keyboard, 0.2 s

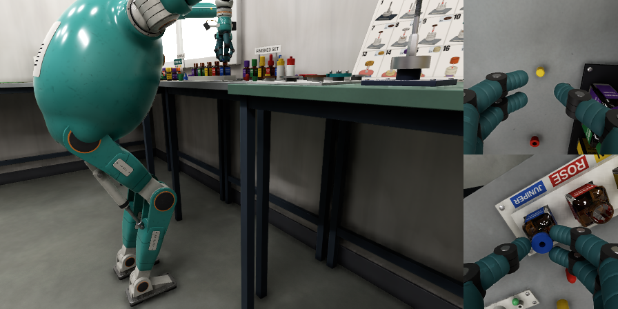R -26 -71 1182, 0 100 0, -18 0 98, 16, tips 0 -18 145, 12 16 147, -12 15 147. L -35 -88 1548, 0 100 0, 81 0 59, 24, tips 0 22 146, 12 -20 146, -12 -20 146. Base. Camera 883, 0 28 96, 100 2 0

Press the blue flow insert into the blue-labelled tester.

R> z2 middle 0 1 0 L> x1
